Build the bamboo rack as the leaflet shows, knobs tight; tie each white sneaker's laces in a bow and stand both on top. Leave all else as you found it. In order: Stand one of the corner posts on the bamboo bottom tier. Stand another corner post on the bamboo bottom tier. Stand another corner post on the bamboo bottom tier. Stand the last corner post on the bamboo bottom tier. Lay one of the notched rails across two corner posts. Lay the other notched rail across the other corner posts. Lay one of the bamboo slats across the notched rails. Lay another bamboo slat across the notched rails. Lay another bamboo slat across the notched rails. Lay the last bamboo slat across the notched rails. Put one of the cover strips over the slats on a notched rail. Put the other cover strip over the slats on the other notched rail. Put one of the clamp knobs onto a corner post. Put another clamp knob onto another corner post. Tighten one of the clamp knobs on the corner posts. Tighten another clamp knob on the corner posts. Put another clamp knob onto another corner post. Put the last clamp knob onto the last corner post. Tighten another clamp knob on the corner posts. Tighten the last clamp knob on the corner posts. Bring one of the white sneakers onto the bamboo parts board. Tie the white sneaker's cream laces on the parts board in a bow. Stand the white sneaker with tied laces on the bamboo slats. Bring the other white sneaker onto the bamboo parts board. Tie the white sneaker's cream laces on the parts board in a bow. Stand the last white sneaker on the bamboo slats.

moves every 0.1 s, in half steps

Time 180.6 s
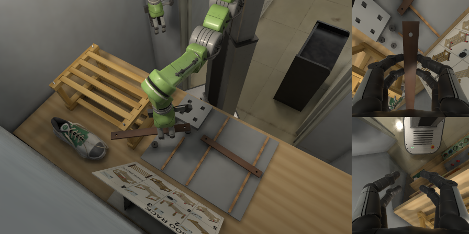C561 R465721504500600500534500406042t518471647i518529647m482529647r482472647e526674549 L479700352501600500512500401022t518519646i518481645m482481646r482519646e517661415

L408496561501476502500e480500513
L411496566499476503500e480502513
L415496571499476503500e479500515
L420498575501476502500e479500515
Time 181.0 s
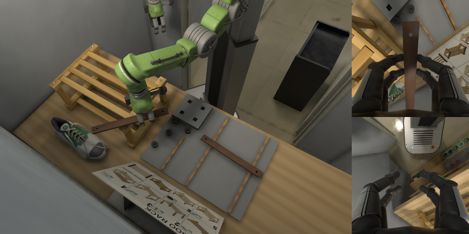C561 R465721504500600500534500406042t518471647i518529647m482529647r482472647e526674549 L462700364501600499527499404022t518519646i518481645m482481646r482519646e512661418

L423496578501476502500e479498515
L427498585501474502500e480498517
L430496588501472502500e480498517
L436496589501470502500e480498517
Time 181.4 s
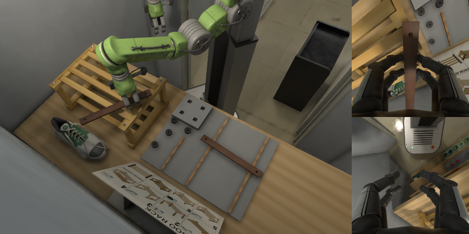C561 R465721504500600500534500406042t518471647i518529647m482529647r482472647e526674549 L444700384501600499547499412022t518519646i518481645m482481646r482519646e507660421

L439496592501468502500e479494520
L440496594502468504500e477496521
L443496595502470504500e474496520
L444498596501474502500e473494521
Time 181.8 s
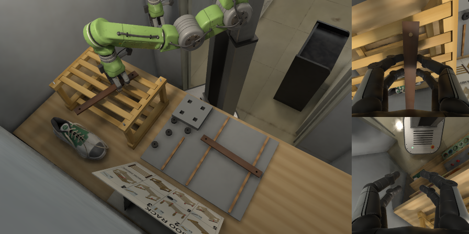C561 R465721505500600500534500406042t518471647i518529647m482529647r482472647e526674549 L432699404501600500566499425022t518519646i518481645m482481646r482519646e502659425

L444498596501480502500e466492522
L442500593501482502500e460498523
L438502588501484502500e451498523
L430502583501486502500
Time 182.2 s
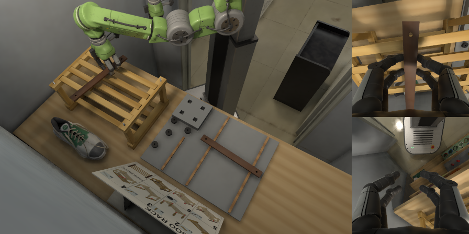C561 R465721505500600500534500406042t518471647i518529647m482529647r482472647e525675549 L420700424501600499576499435022t518519646i518481645m482481646r482519646e493658430

L421500577502486504500
L413498567502486504500
L410498560502488504500
L417498549502490504500
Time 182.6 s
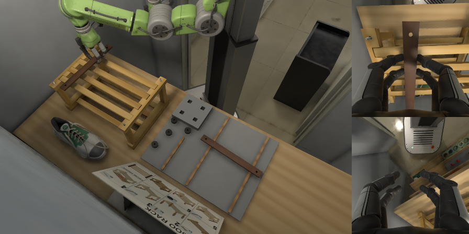C561 R465721505500600500534500406042t518471647i518529647m482529647r482472647e525675549 L402700439501600500582499442022t518519646i518481645m482481646r482519646e476655436

L433498539500492504500
L456498525500494504500
hold
L499498498
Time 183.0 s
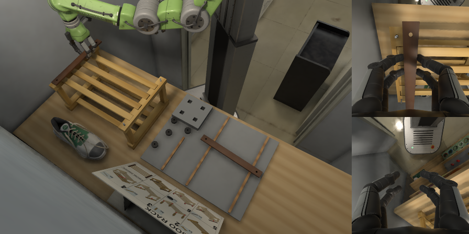C561 R464721505500600500534500406042t518471647i518529647m482529647r482472647e526675549 L392700446501600500584499446022t518519646i518481645m482481646r482519646e467652439

hold
hold
hold
L501498497
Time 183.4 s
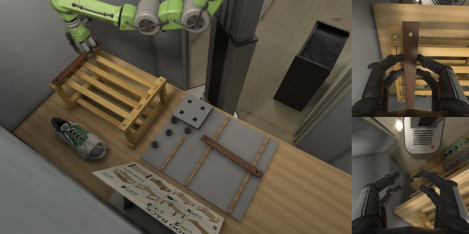C561 R465721505500600500534500406042t518471647i518529647m482529647r482472647e526675549 L392700445500600500584500446022t518519646i518481645m482481646r482519646e467652439

L503498496
hold
hold
hold
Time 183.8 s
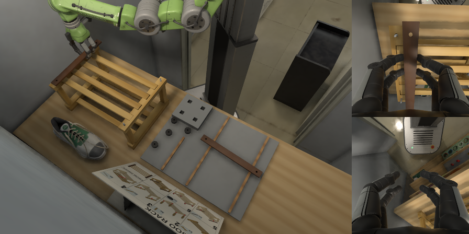C561 R465721505500600500534500406042t518471647i518529647m482529647r482472647e526675549 L392700445500600500584500446022t518519646i518481645m482481646r482519646e468652439

L488504506
L473510514
L465512516502500499500
L469512514
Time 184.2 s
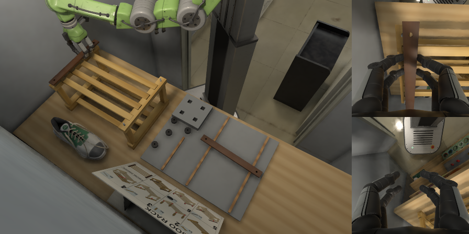C561 R465721505500600500534500406042t518471647i518529647m482529647r482472647e526675549 L388702447500600500584500446022t518519646i518481645m482481646r482519646e463650440

L480512510500500500500
L495514503
L502514499
L505514497
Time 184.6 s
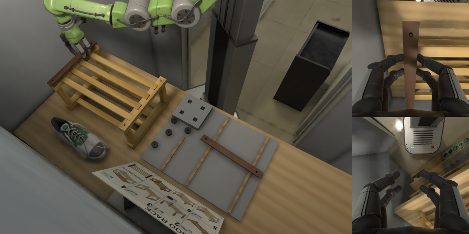C561 R465721505500600500534500406042t518471647i518529647m482529647r482472647e526675549 L384705449501600500584499446022t518519646i518481645m482481646r482519646e460649441

L504508498
hold
hold
hold
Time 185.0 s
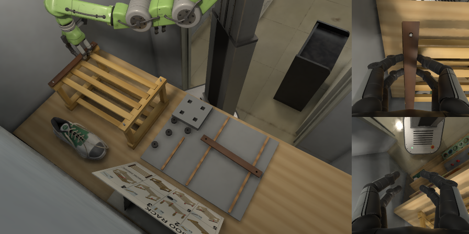C561 R465721505500600500534500406042t518471647i518529647m482529647r482472647e526675549 L384707449501600500584500446022t518519646i518481645m482481646r482519646e460650441

hold
hold
L504500500
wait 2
Lt500490496i500514495m500514495r500486495
Lt500501500i500501500m500501500r500499500
Li500499500m500499500r500501500
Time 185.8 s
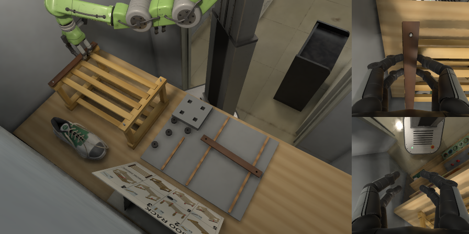C561 R465721505500600500534500406042t518471647i518529647m482529647r482472647e526675549 L384707449501600500584500446024t518519646i518480646m482480646r482519646e461650441

Lt500501500i500499500m500499500r500502500
Lt500502500i500499500m500499500r500502500
Lt500503500i500498500m500498500r500503500
Lt500504500i500498499m500498499r500504500
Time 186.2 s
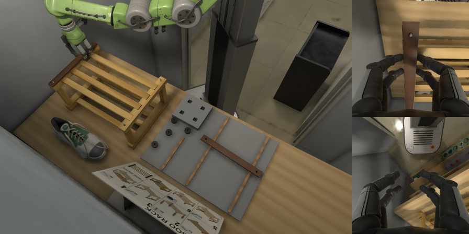C561 R465721505500600500534500406042t518471647i518529647m482529647r482472647e526675549 L384707449501600500584499446028t518521646i518477646m482478646r482521646e461650441

Lr500504500
Lt500503500r500504501
hold
Lr500503501
Lt500499500
L504494498
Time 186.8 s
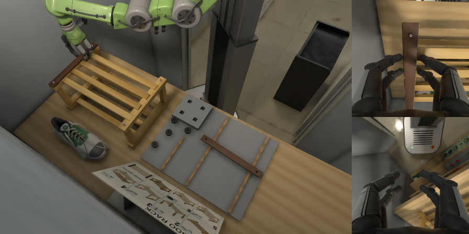C561 R465721505500600500534500406042t518471647i518529647m482529647r482472647e526675549 L384707449501600500584499446033t518525646i518476645m482476645r482524646e461650441

L504488498
L502476499i500500501m500499501
L502464499t500501501i500499501r500500501
L514468488500510500500m500498501r500499500
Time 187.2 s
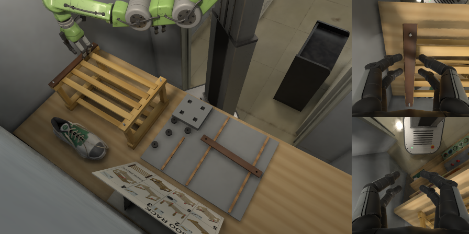C561 R465721505500600500534500406042t518471647i518529647m482529647r482472647e526675549 L385701449501600500584500445034t518525646i518475646m482475646r482526647e461648441

L536488466500526500500i500499501r500499500
L557506446500542500500t500501500
L569514433502554499500
L576514425499558498500
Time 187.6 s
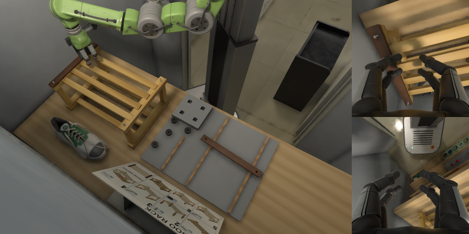C561 R465721505500600500534500406042t518471647i518529647m482529647r482472647e526675549 L396703437500600501562501422036t518526647i518474647m482474646r482526647e470654436

Re499502498 L575512423499560498500e568514470
L576508425499560498500
L576502425499562498500
L576498425499562498500
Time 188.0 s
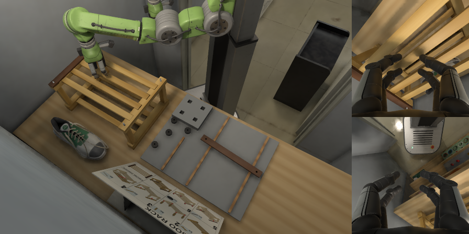C561 R465721505500600500534500406042t518471647i518529647m482529647r482472647e526675549 L409704423499600501528501404036t518526646i518474647m482474646r482526647e485657430

L575494423499562498500
L575494423498560496500
L575494423498560496500
L575494423499562498500
